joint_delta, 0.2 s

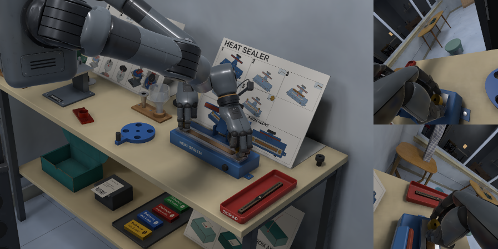R joints 66 14 -96 55 65 -92 157, 592 -118 77, 1 -2 -100, -7 -100 1, 21, tips 18 26 124, 25 63 125, 6 62 124, -14 43 56. L joints 60 44 -86 79 119 -50 -86, 507 100 75, 1 0 -100, 37 93 0, 21, tips 17 -26 124, 25 -65 125, 6 -63 124, -14 -43 56. Torso joints 797. Base. Camera -170 -1378 1001, 37 79 -50, 91 -41 2

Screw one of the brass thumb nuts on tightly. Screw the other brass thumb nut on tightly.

R518584440656420570424505t499497500i500504500m500505500r500500500 L516564436606458686727505t501502500i501495500m500495500r500501501 B500500500
